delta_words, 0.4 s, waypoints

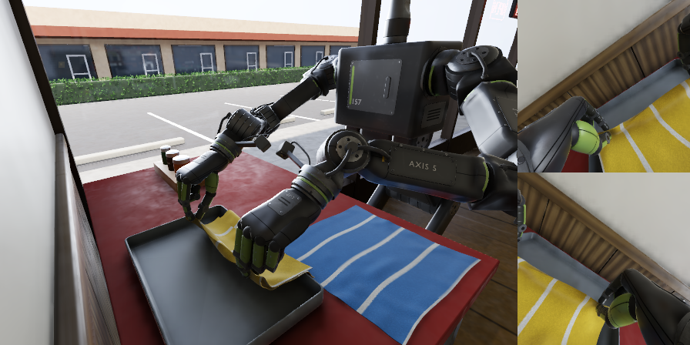R -146 287 472, -18 96 -23, -77 -28 -57, 0, tips 15 39 123, 17 53 124, 7 45 63, -10 43 56, -22 42 51. L -22 289 311, -27 96 -9, 77 28 57, 0, tips 15 -39 123, 17 -54 124, 6 -45 63, -10 -43 56, -22 -42 51. Base. Camera 1158, -1 38 92, 100 4 0

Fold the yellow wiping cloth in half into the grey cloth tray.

R left 41 down 33 near 32 tipnear 1 tipleft 1t501510496i501492497m500500501r499500500l501499501 L left 43 down 33 near 31 tipnear 1 tipleft 1t501489496i501509496m500500499r500500500l500500500 B500500500
